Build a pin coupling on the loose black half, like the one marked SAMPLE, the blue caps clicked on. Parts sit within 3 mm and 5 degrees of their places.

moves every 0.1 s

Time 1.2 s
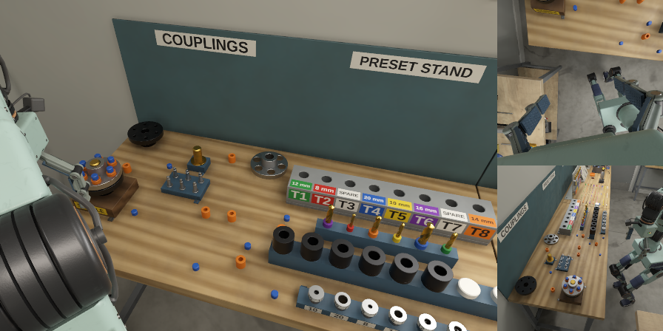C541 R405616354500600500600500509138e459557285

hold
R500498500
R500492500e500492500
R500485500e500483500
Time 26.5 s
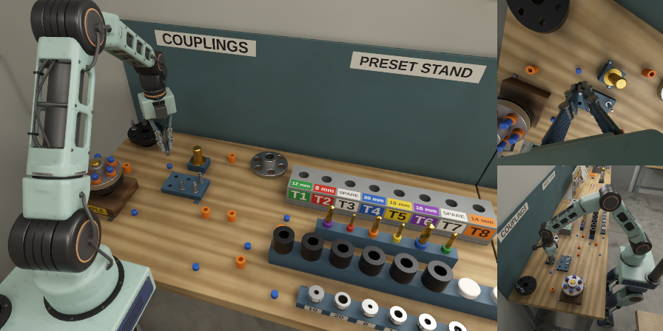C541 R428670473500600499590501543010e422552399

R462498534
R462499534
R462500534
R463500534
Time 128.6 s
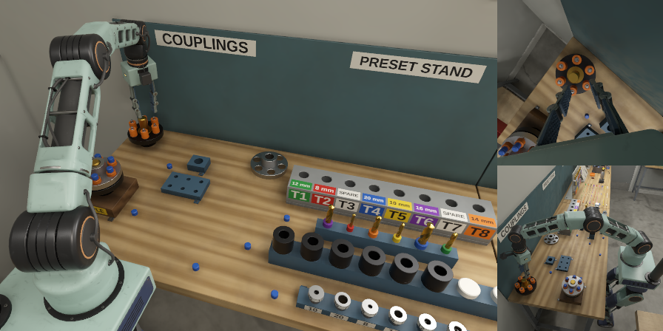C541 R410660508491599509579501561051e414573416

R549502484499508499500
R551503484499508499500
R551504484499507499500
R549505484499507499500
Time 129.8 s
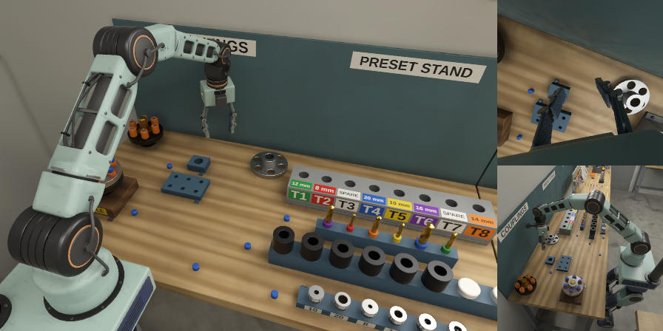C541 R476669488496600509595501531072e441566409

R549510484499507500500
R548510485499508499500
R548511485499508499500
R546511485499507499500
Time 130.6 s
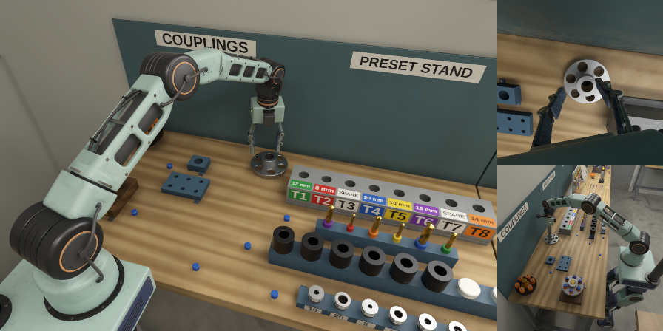C541 R513678477498600507599501510072e460579408

R514507496500501499500
R507505498
R502503499
hold
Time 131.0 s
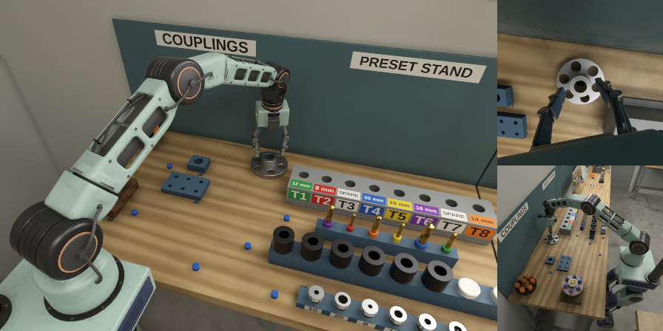C541 R515680476499600507600501510072e462581408

hold
hold
R500505500
R500510500
R500513500
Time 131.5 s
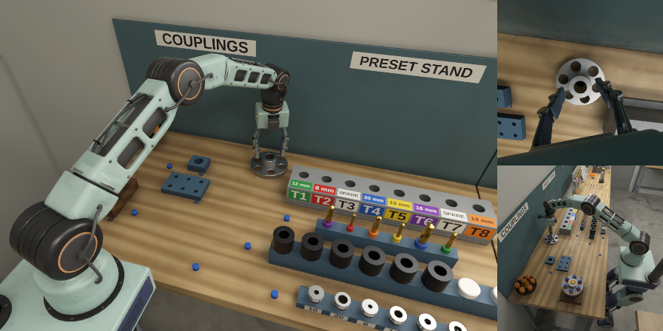C541 R515681476499600507600501510072e462582408

R500512500
R500507500
R500503500
hold
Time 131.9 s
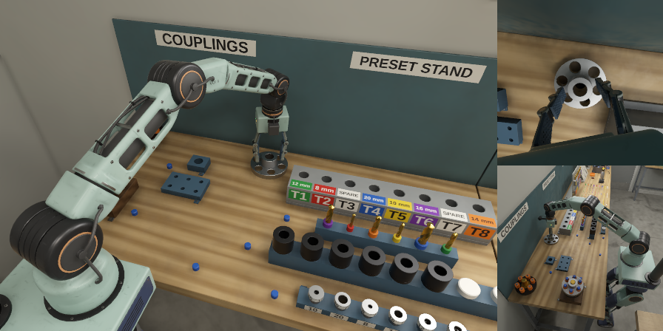C541 R516686476499600507600501510072e463583409

R500500500500500500460
R500500500500500500460
R500500500500500500460
R500500500500500500460
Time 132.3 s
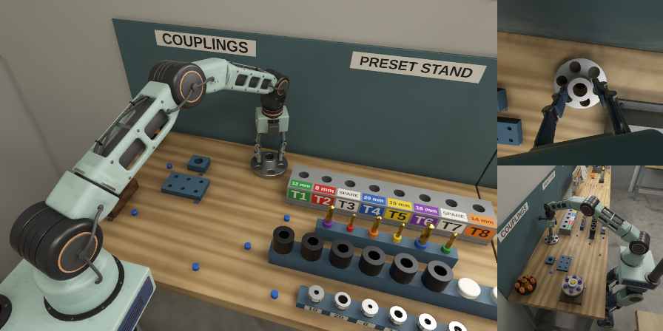C541 R516686476499600507600501510053e463583409

R500500500500500500460
R500500500500500500490
R497495501500500500490
R492485503500500500490
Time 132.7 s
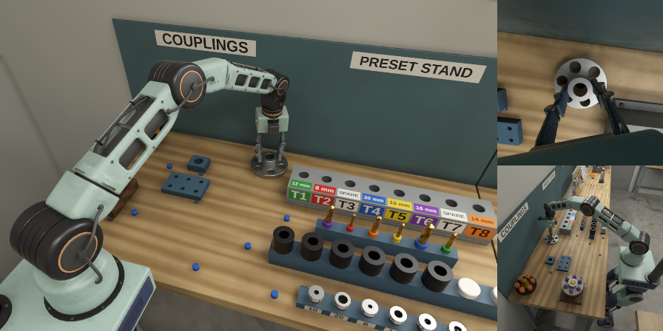C541 R515686476499600507600501510053e462583409

R481477506
R470470512
R460467513501499500500
R455471515500498500500
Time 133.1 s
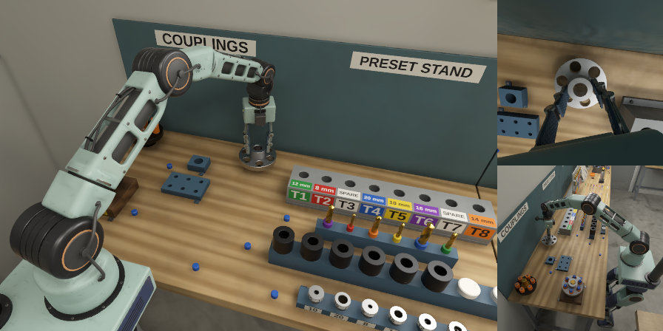C541 R503678480498600507599501510053e455575409

R453475515500498500500
R452479515500498500500
R452479515501497500500
R452479515
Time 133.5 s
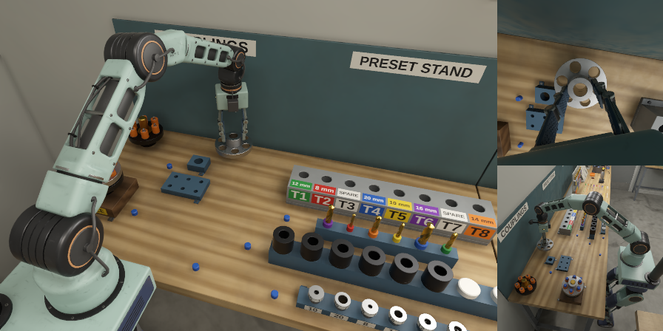C541 R482670487499600507599500514053e443568409

R452480514500498501500
R451481515500498501500
R452481515501498500500
R452481515501497500500e474496504
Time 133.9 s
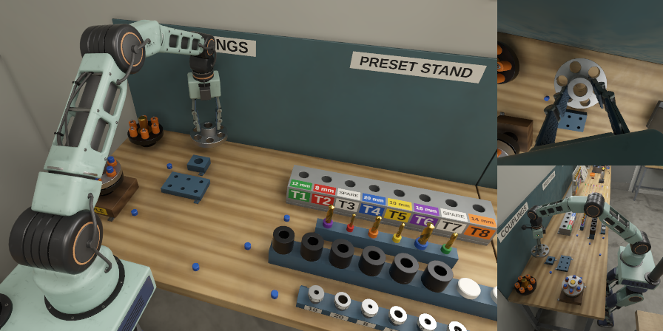C541 R461664493498600506599501516053e433565410

R452482514e475499506
R451483515500498500500e478501504
R451484514500498500500
R451484515501498500500
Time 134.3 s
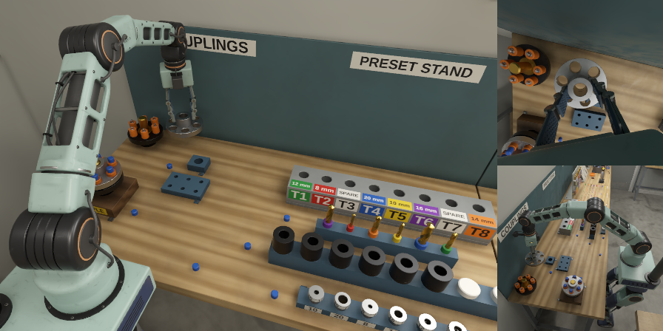C541 R442659499498600506598501519053e422566412

R452485515501498500500
R451485515501497501500
R452487514501497501500
R455489514
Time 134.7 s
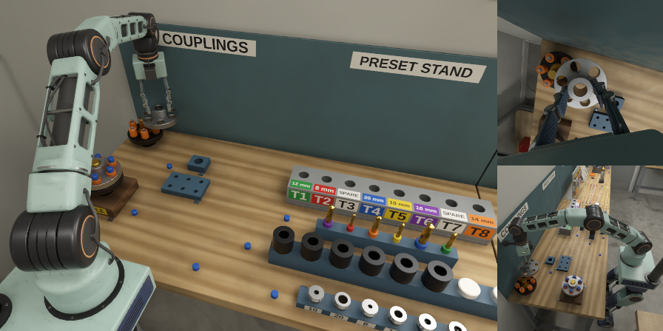C541 R420655506498600506597501523053e414571415

R460491512501498500500
R467494510
R478497507
R487500504
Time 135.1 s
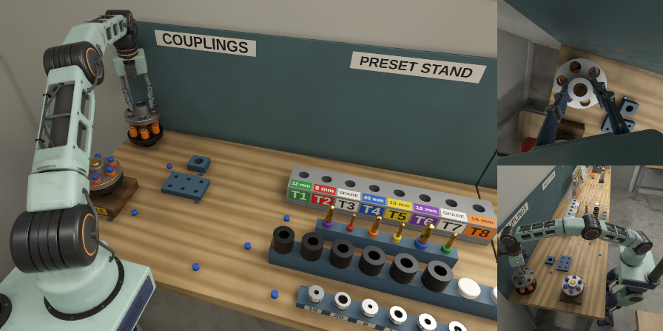C541 R403655511498600506597500525053e408579419

R495499501
R498496499
hold
hold
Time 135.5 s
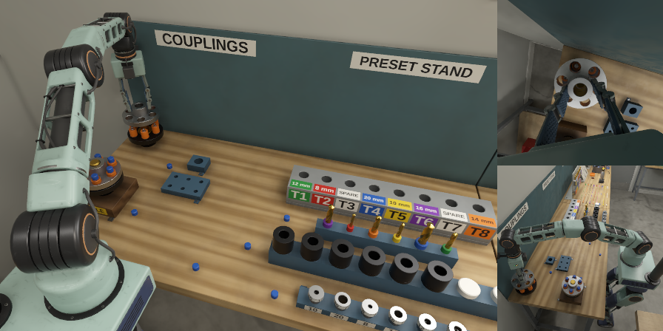C541 R401657512498600506597501525053e407580420

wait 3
R501492498
R501491497
hold
hold
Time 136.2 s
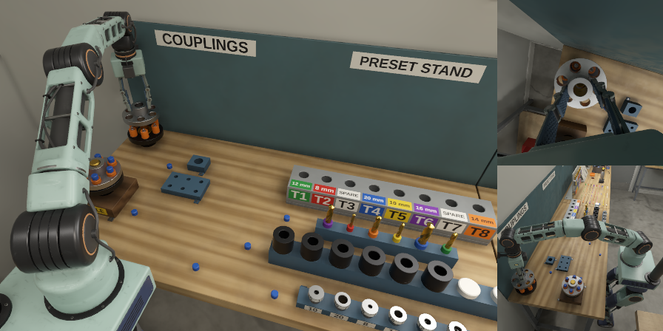C541 R401656512498600506597501525053e407579419

hold
R500495499
R500495499500499500500
R499497500
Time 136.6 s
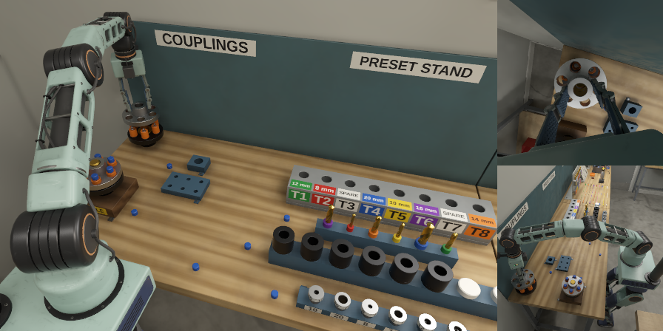C541 R401657512498600506597501526053e407580419

R499498500501499500500
R500499498
R500498498
R500499498
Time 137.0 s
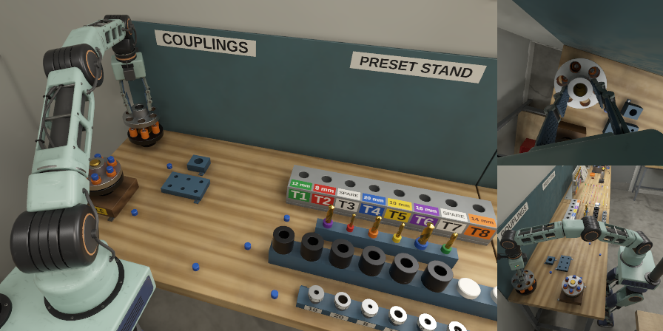C541 R401659512498600507596500527053e407580419

R500500499
R500501499
R500498499
R500498498
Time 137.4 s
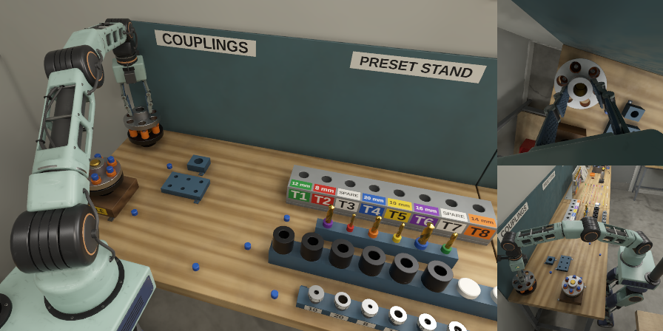C541 R401661512498600506596500527053e407581420

R500499498
R500499498
R500499499
R500499499
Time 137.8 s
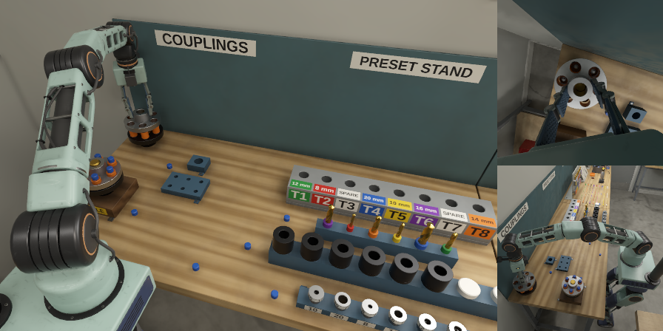C541 R401664512498600507596500527053e407581420

R500499499
R500500499
R500500499
R500499499
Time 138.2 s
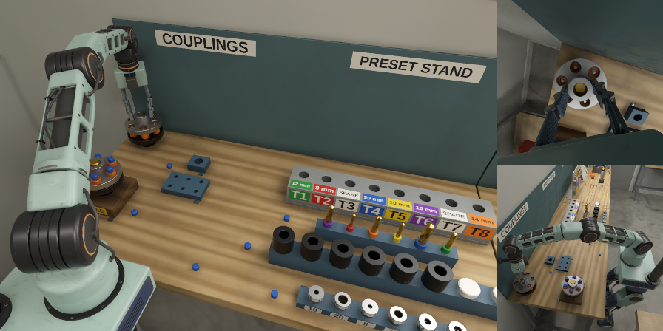C541 R401666512498600506596500527053e407582420

R499498499
R499499499
R499500499
R500500499
